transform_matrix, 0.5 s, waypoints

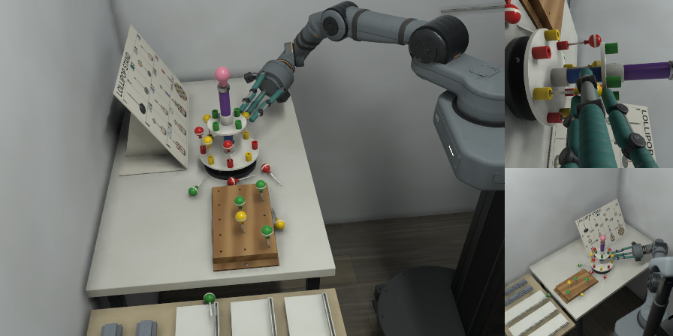R 626 -190 121, 46 87 -18, -45 40 80, 30. Base. Camera 522 1007 906, 6 -77 -63, -100 -4 -4
matrix: -0.764 -0.449 0.464 0.626 0.292 0.401 0.868 -0.190 -0.576 0.799 -0.175 0.121; gripper: 0.030
base: 0.000 0.000 0.000

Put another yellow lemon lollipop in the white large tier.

matrix: -0.767 -0.445 0.463 0.622 0.287 0.407 0.867 -0.197 -0.574 0.798 -0.185 0.123
